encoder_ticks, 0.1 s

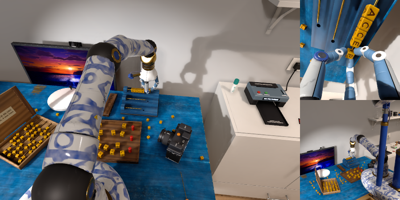R joints -2 67 -29 53 30 61 -15, 690 -124 96, 7 -3 -100, 99 -15 7, 18, tips 0 -15 146, 15 10 146, -15 9 147. Torso joints 589. Base. Camera -78 -167 731, 73 3 -68, 7 -100 3
2031,2811,1718,2654,2384,2745,1877,18,0,-15,146,15,10,146,-15,9,147,589,0,0,2048

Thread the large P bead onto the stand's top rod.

2019,2806,1719,2663,2383,2742,1885,3,0,-13,145,10,6,144,-9,8,144,589,0,0,2048
